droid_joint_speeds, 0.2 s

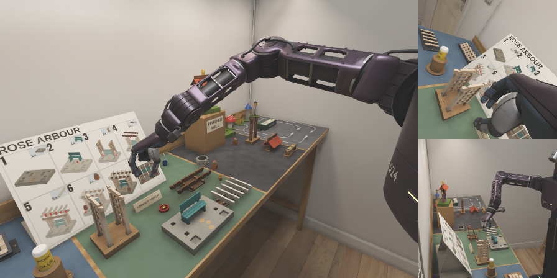R joints 105 30 -124 90 62 -33 69, 614 -68 183, 7 11 -99, 96 25 10, 23, tips 12 21 104, 20 58 105, 6 57 106, -8 34 55, -18 32 50. Torso joints 741. Base. Camera 281 322 471, 34 -86 -38, -94 -35 -3

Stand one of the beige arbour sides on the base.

[-0.06, -0.16, 0.11, -0.35, 0.61, 0.08, -1.26, 0.71, 0.000, 0.000, 0.000, 0.000, 0.000, 0.000, 0.000, 0.000, 0.000, 0.000, 0.000, 0.000, 0.000, 0.000, 0.000, 0.005, 0.000, 0.000, 0.00]
